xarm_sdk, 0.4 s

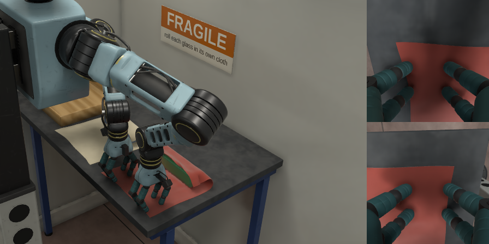R 221 -246 15, 0 0 -100, -100 -1 0, 37, tips 18 -27 131, 19 26 131, -19 26 131, -19 -26 131. L 220 -76 15, 0 0 -100, 100 0 0, 36, tips 19 27 131, 19 -26 131, -19 -26 131, -19 27 131. Base. Camera -395 -1102 896, 56 66 -50, 78 -62 5
right.set_servo_cartesian([220.6, -245.8, 15.1, 179.8, -0.1, -89.6])
right.set_gripper_position(279)
right.move_thumb(18.4, -26.6, 130.8)
right.move_index(18.6, 26.2, 130.8)
right.move_middle(-18.6, 26.3, 130.9)
right.move_ring(-18.6, -26.3, 130.9)
left.set_servo_cartesian([220.4, -76.0, 15.3, 179.9, 0.0, 90.0])
left.set_gripper_position(277)
left.move_thumb(18.6, 26.6, 131.1)
left.move_index(18.6, -26.1, 130.8)
left.move_middle(-18.6, -26.5, 130.8)
left.move_ring(-18.6, 26.7, 131.2)
base.move(0.0, 0.0, 0.0)

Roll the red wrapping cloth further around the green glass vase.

right.set_servo_cartesian([226.7, -246.6, 19.9, 179.8, -0.1, -89.6])
right.set_gripper_position(281)
right.move_thumb(18.4, -26.1, 130.8)
right.move_index(18.6, 26.4, 131.0)
right.move_ring(-18.6, -27.3, 130.9)
left.set_servo_cartesian([227.2, -76.0, 20.9, 180.0, 0.0, 89.9])
left.set_gripper_position(278)
left.move_thumb(18.6, 26.9, 131.1)
left.move_index(18.6, -26.4, 131.0)
left.move_middle(-18.6, -26.1, 130.8)
left.move_ring(-18.6, 26.7, 131.4)
base.move(-0.1, 0.0, 0.0)
